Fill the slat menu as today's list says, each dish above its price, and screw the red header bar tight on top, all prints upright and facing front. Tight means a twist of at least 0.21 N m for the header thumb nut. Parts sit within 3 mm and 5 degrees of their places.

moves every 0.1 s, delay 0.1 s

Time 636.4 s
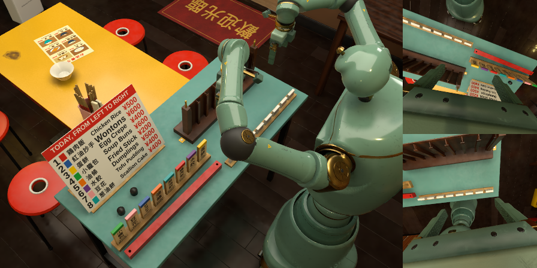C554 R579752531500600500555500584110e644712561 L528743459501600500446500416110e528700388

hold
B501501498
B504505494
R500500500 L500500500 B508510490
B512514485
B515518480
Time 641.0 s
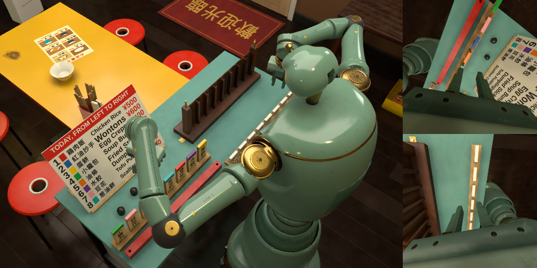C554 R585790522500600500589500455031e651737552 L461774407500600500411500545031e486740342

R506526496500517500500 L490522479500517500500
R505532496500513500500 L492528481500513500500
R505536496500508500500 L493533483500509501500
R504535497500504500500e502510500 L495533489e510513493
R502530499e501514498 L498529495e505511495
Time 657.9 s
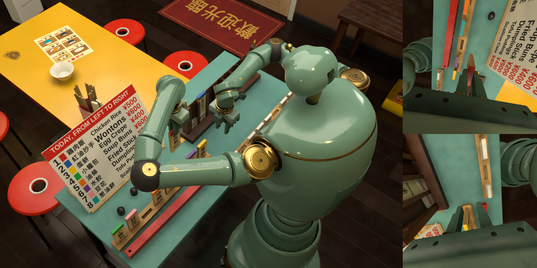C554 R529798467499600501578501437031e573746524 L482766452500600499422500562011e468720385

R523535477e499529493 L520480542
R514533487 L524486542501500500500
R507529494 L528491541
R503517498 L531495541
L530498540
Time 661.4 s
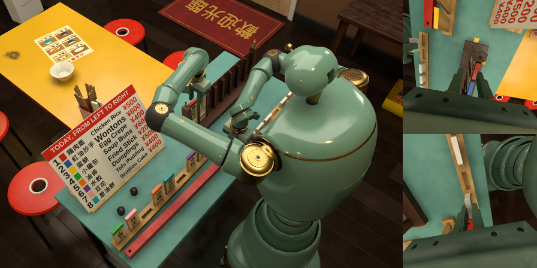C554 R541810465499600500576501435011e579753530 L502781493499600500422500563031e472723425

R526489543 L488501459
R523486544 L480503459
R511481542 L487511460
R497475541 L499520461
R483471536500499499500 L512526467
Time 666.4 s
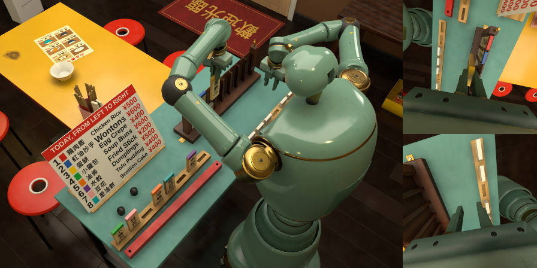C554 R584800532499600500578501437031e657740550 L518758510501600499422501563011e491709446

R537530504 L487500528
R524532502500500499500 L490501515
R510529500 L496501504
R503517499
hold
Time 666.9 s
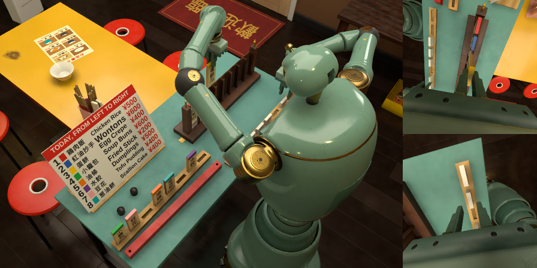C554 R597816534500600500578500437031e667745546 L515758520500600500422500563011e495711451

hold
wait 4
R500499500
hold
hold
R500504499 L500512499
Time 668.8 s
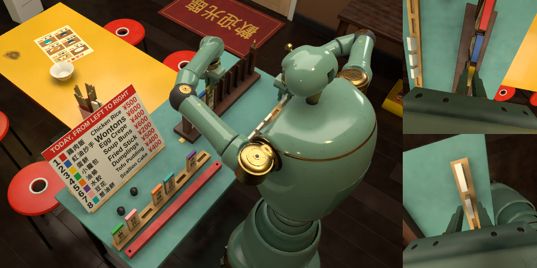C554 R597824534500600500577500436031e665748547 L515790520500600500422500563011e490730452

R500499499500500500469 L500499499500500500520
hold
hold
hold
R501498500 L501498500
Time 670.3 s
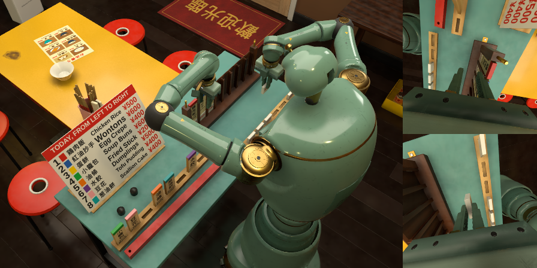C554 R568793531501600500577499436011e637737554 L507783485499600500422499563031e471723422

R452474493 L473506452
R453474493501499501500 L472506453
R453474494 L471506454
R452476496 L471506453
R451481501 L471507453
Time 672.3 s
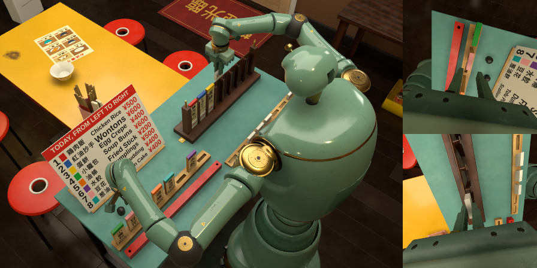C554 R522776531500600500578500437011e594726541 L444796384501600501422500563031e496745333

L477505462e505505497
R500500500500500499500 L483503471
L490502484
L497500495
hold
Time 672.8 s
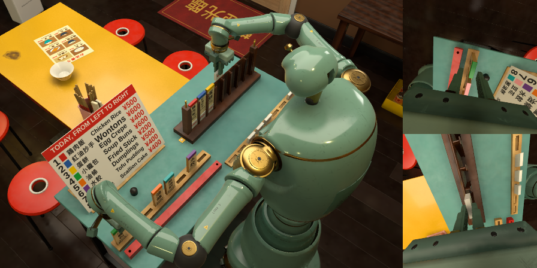C554 R522776531501600500578499437011e593726541 L436797371500600500422500563031e498746332

R501499500
hold
hold
R500509499500500501500 L498506501
R500519498 L497511503500499500500
R500522499 L497512503
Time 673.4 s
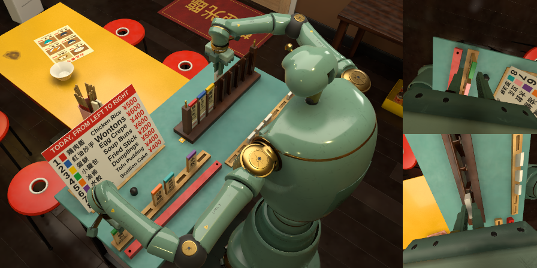C554 R522779530500600500578500437011e593729542 L436799372500600500422500563031e497746333

R500520500 L498512502
R501519500 L499511501
R501518499 L500510500
R500511499 L501506500
hold
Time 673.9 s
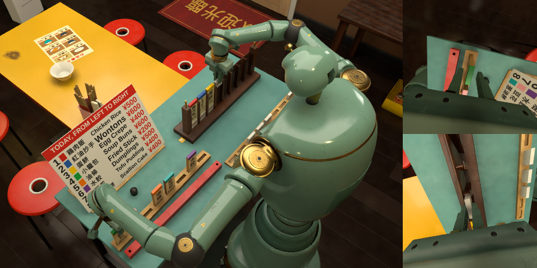C554 R522790530500600500577500437011e593734542 L435806373500600500422500562031e496746333

hold
R500500499500500500520 L500499499500500500469
hold
L500500500
hold
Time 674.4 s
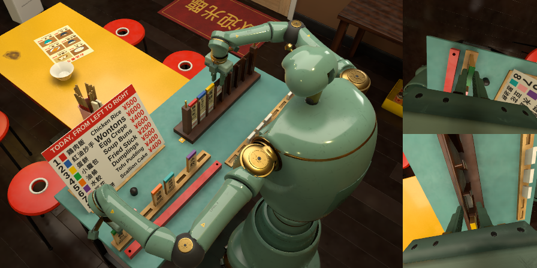C554 R521790530500600500577500437031e593734542 L435806372500600500422500562011e496746333

R501497500 L501498500
R501488500 L500488500
R502480498 L499476501
R509480488 L495464504e493497505
R518486475 L491456509e487494509
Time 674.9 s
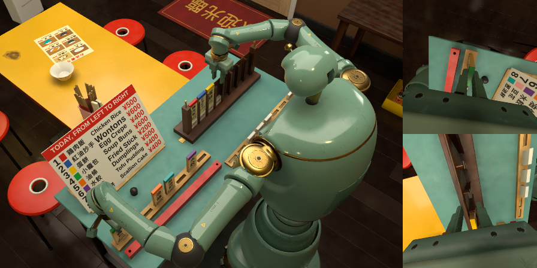C554 R522784529500600500577500437031e594730543 L434798373500600500422500562011e495745334

R524496466 L491453515e482491514
R528507461500500500500 L496454521
R530516460 L506461530
R529520461 L518473538
R529523461 L526483542
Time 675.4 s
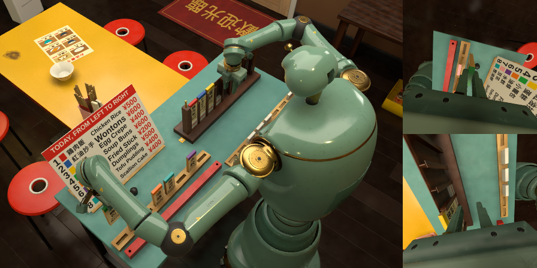C554 R537787510499600501577501437031e600734546 L433775385500600500422500562011e487740341

R529525462 L530490543
R528525462e498524499 L532494543
R527525463499499499500 L532495543
R525531467 L532494544
R520536474499500500500 L532494543
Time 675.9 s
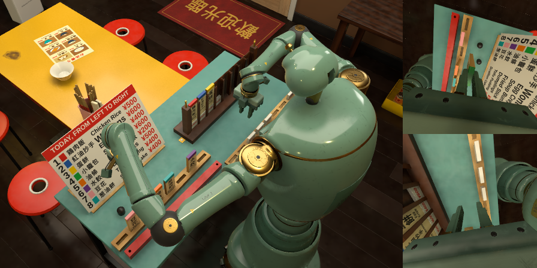C554 R552801490500600501578501437031e598746545 L450770409500600499422500562011e481737348

R513535483 L533495544
R506529493 L533494544
R503516498e501510499 L533494543e484489532
R501505499e501505500 L533494544
L533494544501500500500
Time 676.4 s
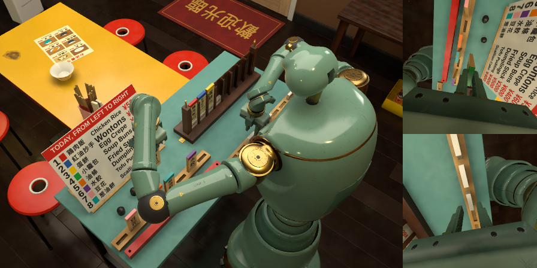C554 R557816484500600500578500437031e598755543 L468768433500600499422501562011e471732365

L533494543
L533494543
L532494543
L532494543
L532494543
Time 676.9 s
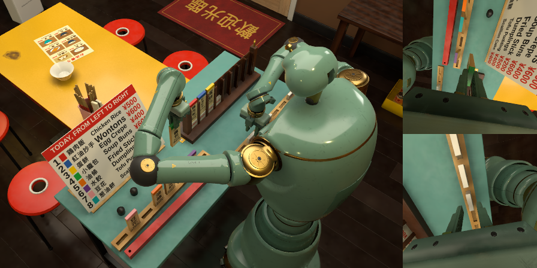C554 R557816484500600500578500437031e598755543 L485765457500600499422500562011e466724391

L533494543
L533494543
L532494543
L532494543
L532495543
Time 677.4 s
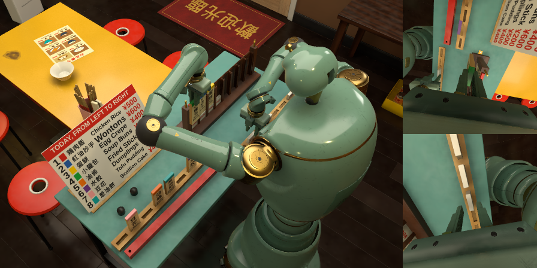C554 R557816484500600500578500437031e598755543 L503762480500600499422501562011e472717419

L532495543
L533494543
L533494543
L531494544e533499543
L528494545
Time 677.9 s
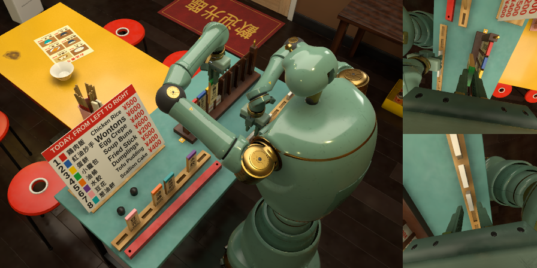C554 R557816484500600500578500437031e598755543 L520759504500600499422501563011e487713444

L518496548
L507499549
L495501541
L489501531
L491500517
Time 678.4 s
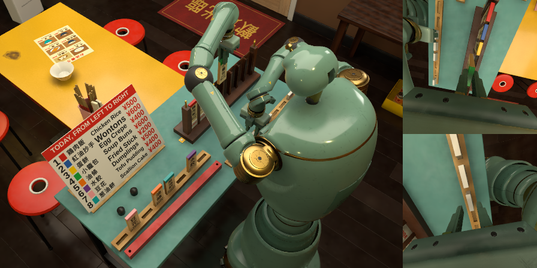C554 R557816484500600500578500437031e598755543 L525758528501600499422502562011e507717461

hold
hold
hold
hold
R501504500 L500513500
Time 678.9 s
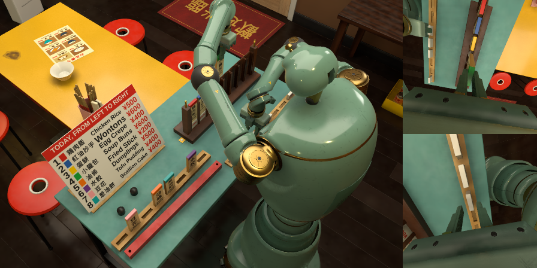C554 R557816484500600500578500437031e598755543 L523758531500600500422500562011e507717462

R501508500 L499526499
R500510500500501500500 L499530500
R501510500 L500531500
R501509499 L501539499
R500507499 L500547499
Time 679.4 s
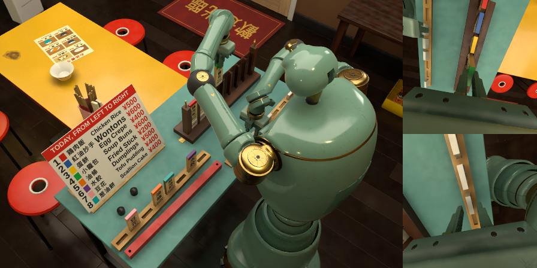C554 R557821484500600500577500436031e599758543 L523773531501600500422501562011e503727462

R500507500 L499543499500501500500
R501506500 L500532500
R501503499 L501516500
L500504499
L500500499
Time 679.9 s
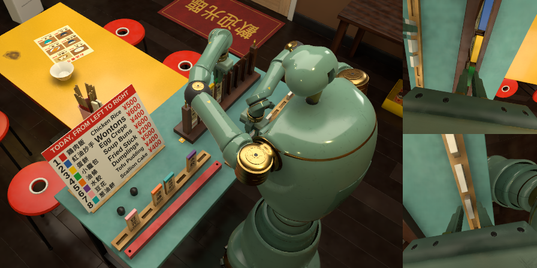C554 R557824484500600500577500436031e599760542 L523790531501600500422500563011e501736462

R500500500500500500469 L500500500500500500520
hold
hold
L501499499
R500498499 L501497499
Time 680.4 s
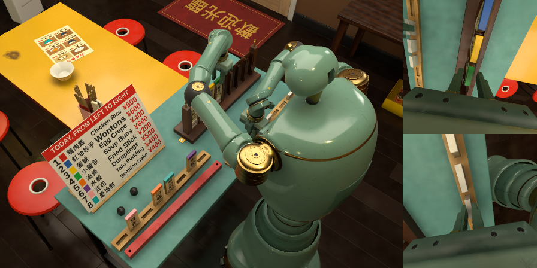C554 R557824484500600500577500436011e599760542 L523791531501600500422501563031e501736462

R500493499 L500488499
R500488500 L500480497
R500487500 L497479485
R500487500 L494483470
R499487502 L491491457
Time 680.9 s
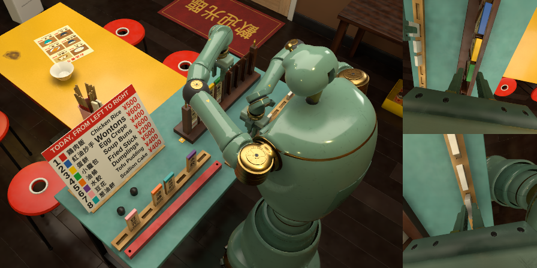C554 R557819484500600500577500436011e598756543 L522783527500600500422500563031e495731457

R499486504 L489498450
R498484506 L488501448
R498483507 L486502448
R498482510 L482503449
R498482514 L478504451
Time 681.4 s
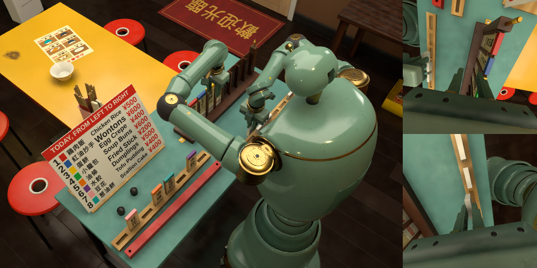C554 R556811487500600500577500436011e600750545 L516782500500600501423500563031e476729435

R499481523 L475505452
R500481531 L473506455
R501479538e527485511 L472507455
R501478542 L471506455
R501478544 L471506454
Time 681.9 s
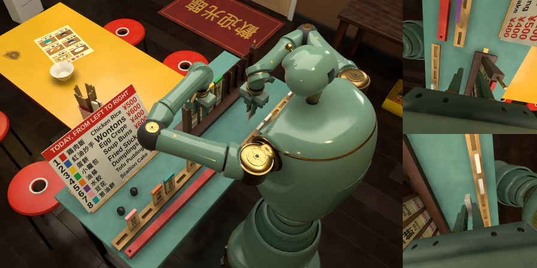C554 R556800504500600500577500436011e613741551 L501785474501600501422500563031e466732407

R501477544 L471506454
R501477545 L471506454
R501477546 L471506454
R501477545 L472507455
R501477544 L471507454
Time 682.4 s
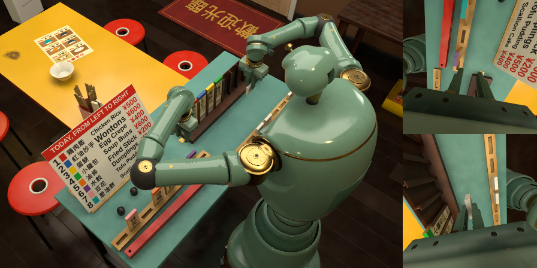C554 R556787529500600499577500437011e625731553 L485788449501600501422500563031e467737376

R499479544 L471506454
R497481545501500499500 L472505455
R492485546 L472506455
R487490544 L471506455
R485496537 L471506454
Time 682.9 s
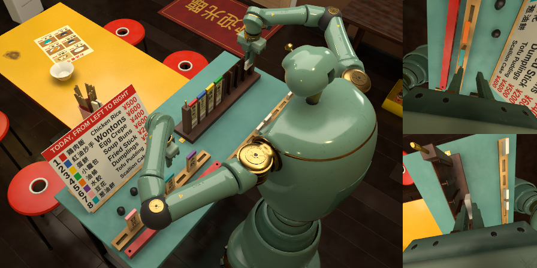C554 R553776554500600499577499437011e624725552 L470792425501600501423500563031e479739350

R485500527 L472506455
R491501514 L472506455
R497501504 L472506456e520502479
L473505455e519504482
L474505457
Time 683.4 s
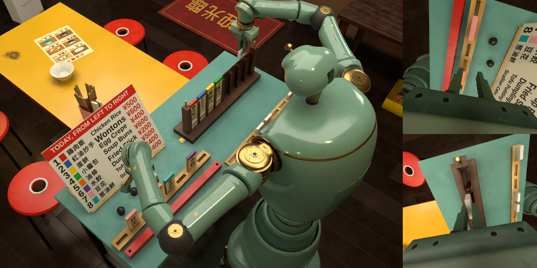C554 R548776564500600500577500437011e619725551 L454795400500600501423500563031e492739336

L477505464
L483504473
L491501485
L497500495
hold
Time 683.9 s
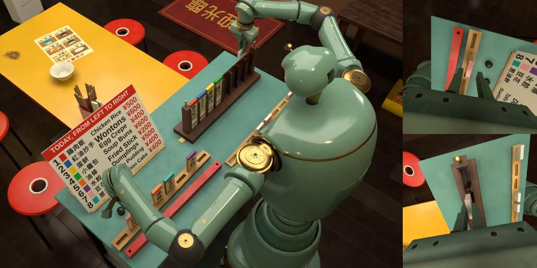C554 R548776563500600500577500437011e619725551 L445797385500600500423500563031e496739333

hold
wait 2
R500499499
R499499498 L500499498 B500499500
R498500497 L499499497 B501497499
R498500496500499500500 L499499495500499500500 B501496499
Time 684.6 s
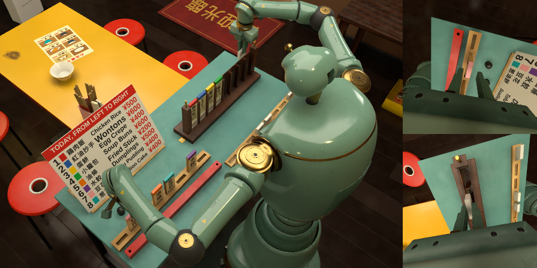C554 R548776563500600500577500437011e619725552 L444797385500600500423500563031e496739334

R497500496 L498500495 B501495499
R495499493 L497500492 B502494498
R494499492 L496500490 B503493498
R493500492 L496499490 B503491498
R492500491 L496499489 B503490498
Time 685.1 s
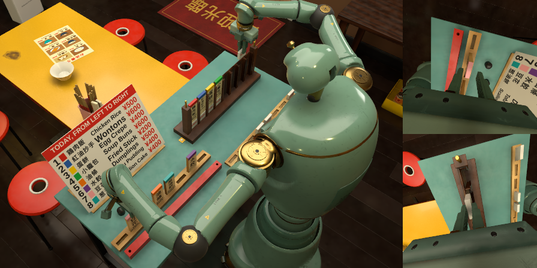C554 R547776563501600500577499437011e619725554 L444797385500600500422500563031e499739337

R493500490500499501500 L496499488500499500500e504504497 B503490498
R491499488 L494500487 B503488497
R490499487500499500500 L494500486 B503487497
R491500488 L495499485 B504487497
R490500486 L494499484500499500500 B504486496
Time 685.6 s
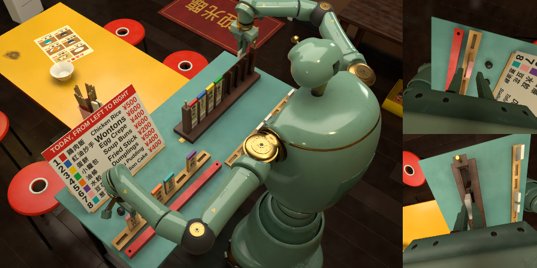C554 R548776563500600500578500437011e620725559 L445797385500600500423500563031e504740342

R488499486500499500500 L493500484 B504486496
R488499485 L493500483 B504485497
R488499485 L492500482500499501500 B504485497
R488500485 L493499482 B505484496
R488500485500499500500 L493499483499499500500 B505484496
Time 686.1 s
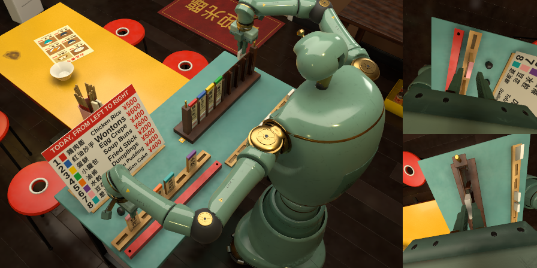C554 R548776563500600500577500437011e620725564 L444797385500600501422499563031e509740350

R488500485 L492499483e500504500 B504484496
R488499485500499501500e488503496 L493500482500499500500 B504485496
R488499485500499501500 L494500481 B505485496
R488500485 L493500482 B505485496
R489500487 L492499484 B504485497
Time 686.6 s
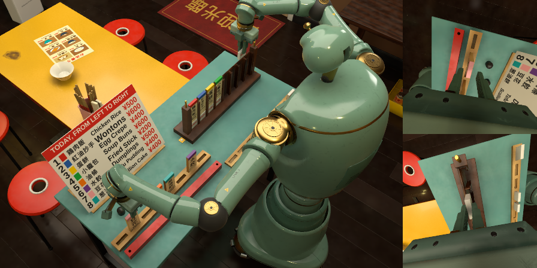C554 R548776563500600500577500437011e620725568 L444797385500600500423500563031e512742359

R489499486500499500500 L493499484500499500500 B504485497
R490499486 L494499484 B504486497
R490500488 L494500485 B504487497
R490500489 L494500486500499501500 B503488497
R491499489500499500500 L495500487 B503489497
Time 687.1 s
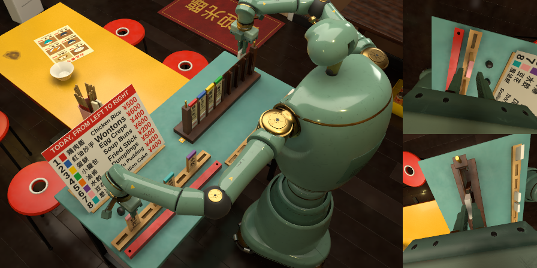C554 R548776563500600500577500436011e620725571 L444797385500600500422500563031e515742367

R493499489 L496500488 B503489497
R493499491 L495500490 B503490497
R494500492 L496499491 B503492498
R494500493 L497499492499499500500 B502493499
R495499493 L497500492 B501494499
